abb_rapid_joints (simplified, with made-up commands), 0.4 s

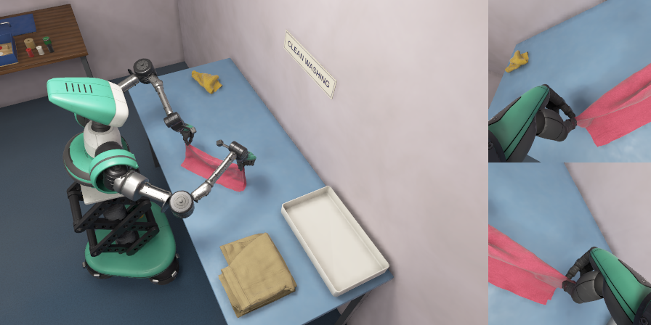R joints 84 51 -64 83 81 -75 -7, 605 -251 927, -15 -10 -98, 80 57 -18, 0, tips 16 41 123, 16 55 124, 7 45 63, -10 43 56, -22 42 51. L joints 115 22 -100 114 80 -96 127, 425 4 928, -15 -11 -98, -80 -58 18, 0, tips 15 -41 123, 17 -54 125, 7 -45 63, -10 -43 56, -22 -42 51. Torso joints 206. Base. Camera 124 -1248 2320, 28 57 -77, 91 -42 2
T_ROB_R: MoveAbsJ [83.9,50.7,-63.9,82.5,81.5,-75.4,-7.3], v10, fine, tool0;
T_ROB_R: g_MoveTo 0.0;
T_ROB_R: Set_thumb [15.9,41.3,122.8];
T_ROB_R: Set_index [16.4,55.3,124.2];
T_ROB_R: Set_middle [6.5,45.3,62.6];
T_ROB_R: Set_ring [-10.1,43.1,55.9];
T_ROB_R: Set_little [-21.8,41.9,51.1];
T_ROB_L: MoveAbsJ [115.0,21.7,-100.3,114.1,79.8,-95.9,126.9], v10, fine, tool0;
T_ROB_L: g_MoveTo 0.0;
T_ROB_L: Set_thumb [15.0,-41.1,122.6];
T_ROB_L: Set_index [16.9,-53.8,125.1];
T_ROB_L: Set_middle [6.7,-45.2,62.7];
T_ROB_L: Set_ring [-10.3,-43.1,56.0];
T_ROB_L: Set_little [-21.9,-41.8,51.2];
Set_torso [205.7];
Set_base [0.0,0.0,0.0];

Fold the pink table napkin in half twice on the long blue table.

T_ROB_R: MoveAbsJ [81.1,46.6,-64.0,78.0,79.4,-68.4,-8.8], v150, fine, tool0;
T_ROB_R: g_MoveTo 0.2;
T_ROB_R: Set_thumb [19.6,69.4,108.0];
T_ROB_R: Set_index [22.3,26.3,108.0];
T_ROB_R: Set_middle [6.5,45.0,63.1];
T_ROB_R: Set_ring [-10.2,43.4,55.7];
T_ROB_R: Set_little [-21.2,41.1,51.4];
T_ROB_L: MoveAbsJ [113.1,22.6,-104.9,112.7,72.7,-93.8,125.5], v150, fine, tool0;
T_ROB_L: Set_thumb [19.2,-70.2,107.3];
T_ROB_L: Set_index [22.8,-21.7,106.1];
T_ROB_L: Set_middle [6.7,-44.6,62.9];
T_ROB_L: Set_ring [-10.7,-42.7,55.8];
T_ROB_L: Set_little [-21.2,-41.1,51.7];
